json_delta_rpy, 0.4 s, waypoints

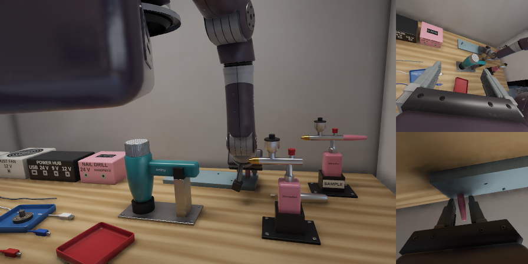R 498 -479 898, 73 -31 -61, 40 92 1, 32. L 328 93 1212, 49 -65 -58, -56 -75 35, 94. Base. Camera -228 -229 1177, 97 -13 -19, -14 -99 -6

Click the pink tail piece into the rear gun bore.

{"right": {"position": {"x": 0.9, "y": 0.2, "z": -1.8}, "rotation": {"roll": 0.0, "pitch": 0.0, "yaw": -0.1}, "grip": 0.00}, "left": {"position": {"x": -0.5, "y": 0.1, "z": 0.1}, "rotation": {"roll": -0.1, "pitch": -0.1, "yaw": 0.0}}, "base": {"forward": 0.0, "left": -0.2, "turn_left": 0.0}}
